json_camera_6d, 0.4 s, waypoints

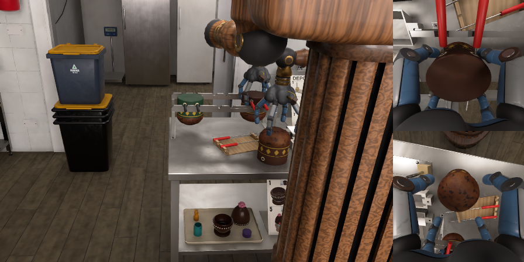R 341 -27 1403, -3 91 40, -85 -23 47, 152, tips 0 -86 179, 85 1 179, 0 86 179, -86 0 179. L 298 -157 1691, -4 92 40, -65 28 -70, 124, tips 0 72 179, 71 0 179, 0 -72 179, -72 0 179. Base. Camera 697, 3 -91 -41
{"right": {"position": [0.341, -0.027, 1.403], "rotation": [-0.525, 0.331, -0.784, -0.851, -0.234, 0.470], "gripper": 0.152, "thumb": [0.000, -0.086, 0.179], "index": [0.085, 0.001, 0.179], "middle": [0.000, 0.086, 0.179], "ring": [-0.086, 0.000, 0.179]}, "left": {"position": [0.298, -0.157, 1.691], "rotation": [0.757, 0.287, -0.587, -0.652, 0.282, -0.704], "gripper": 0.124, "thumb": [0.000, 0.072, 0.179], "index": [0.071, 0.000, 0.179], "middle": [0.000, -0.072, 0.179], "ring": [-0.072, 0.000, 0.179]}, "base": [0.000, 0.000, 0.000]}

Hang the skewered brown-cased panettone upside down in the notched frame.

{"right": {"position": [0.340, 0.036, 1.431], "rotation": [-0.525, 0.331, -0.784, -0.850, -0.237, 0.470], "gripper": 0.152, "thumb": [0.000, -0.086, 0.179], "index": [0.086, 0.000, 0.179], "middle": [0.000, 0.086, 0.179], "ring": [-0.086, 0.000, 0.179]}, "left": {"position": [0.297, -0.142, 1.698], "rotation": [0.757, 0.288, -0.586, -0.652, 0.281, -0.704], "gripper": 0.108, "thumb": [0.000, 0.064, 0.178], "index": [0.059, -0.002, 0.178], "middle": [0.001, -0.060, 0.178], "ring": [-0.059, -0.001, 0.178]}, "base": [0.000, 0.000, 0.000]}
